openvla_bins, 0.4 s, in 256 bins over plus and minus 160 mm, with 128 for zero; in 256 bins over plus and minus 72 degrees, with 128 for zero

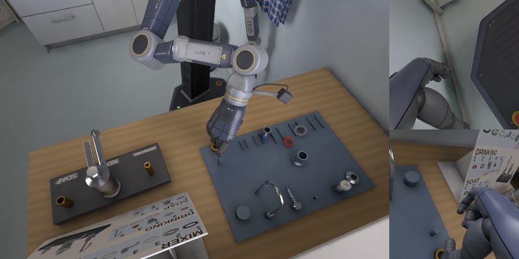R 94 40 629, 7 51 85, -53 75 -40, 28, tips 16 17 107, 16 77 107, 6 44 75, -10 40 66, -21 39 59. L 319 -357 1442, -29 10 95, -53 -85 -7, 96, tips 15 12 123, 21 -106 124, 4 -106 125, -13 -107 122, -28 -104 102. Base. Camera 1505, 0 -50 -86

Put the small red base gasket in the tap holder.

212 115 154 127 128 123 76 128 128 128 128 128 128 128 128 128 128 128 128 128 128 128 128 128 128 128 128 128 255 128 128 128 128 128 128 128 128 128 128 128 128 128 128 128 128 128 128
